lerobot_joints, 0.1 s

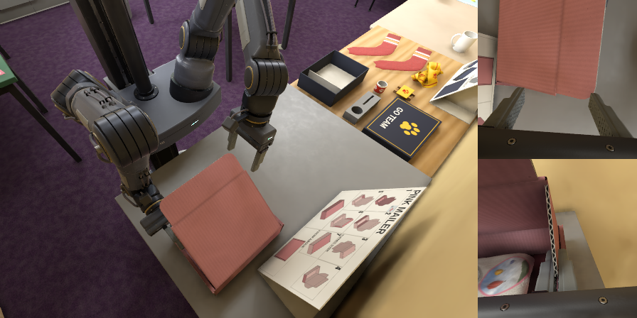R joints -8 71 -27 130 -1 -95 6, 493 -228 114, 97 -2 -25, -3 -100 -2, 2. L joints -24 33 -1 91 -5 57 -65, 473 15 288, 2 -26 -97, -100 1 -2, 80. Torso joints 593. Base. Camera 729 -251 832, -39 39 -83, 68 73 2
{"right_j1.pos": -7.9, "right_j2.pos": 70.8, "right_j3.pos": -26.9, "right_j4.pos": 129.6, "right_j5.pos": -1.4, "right_j6.pos": -94.6, "right_j7.pos": 5.9, "right_grip.pos": 2, "left_j1.pos": -24.3, "left_j2.pos": 33.3, "left_j3.pos": -1.2, "left_j4.pos": 91.0, "left_j5.pos": -5.4, "left_j6.pos": 56.9, "left_j7.pos": -64.7, "left_grip.pos": 73, "t1.pos": 593.2, "forward.pos": 0.0, "left.pos": 0.0, "turn_left.pos": 0.0}

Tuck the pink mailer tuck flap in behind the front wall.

{"right_j1.pos": -7.9, "right_j2.pos": 70.7, "right_j3.pos": -26.9, "right_j4.pos": 129.6, "right_j5.pos": -1.5, "right_j6.pos": -94.5, "right_j7.pos": 6.0, "right_grip.pos": 0, "left_j1.pos": -28.1, "left_j2.pos": 35.5, "left_j3.pos": -1.7, "left_j4.pos": 88.4, "left_j5.pos": -7.2, "left_j6.pos": 58.3, "left_j7.pos": -60.4, "left_grip.pos": 73, "t1.pos": 593.2, "forward.pos": 0.0, "left.pos": 0.0, "turn_left.pos": 0.0}
